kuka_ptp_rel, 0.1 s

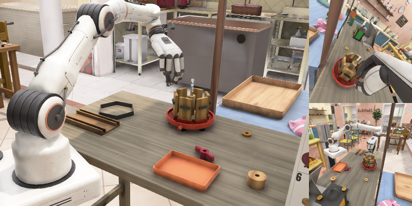R joints -30 48 50 -78 127 76, 689 207 179, 1 -3 -100, -5 -100 3, 19, tips 21 47 176, 34 87 178, 9 87 178, -14 57 94, -30 56 85. Torso joints 461. Base. Camera -152 -791 589, 56 74 -37, 80 -60 2

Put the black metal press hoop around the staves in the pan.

PTP_REL {A1 -1.79, A2 -0.98, A3 2.68, A4 1.51, A5 -1.09, A6 2.91}
GRIP(18.8)
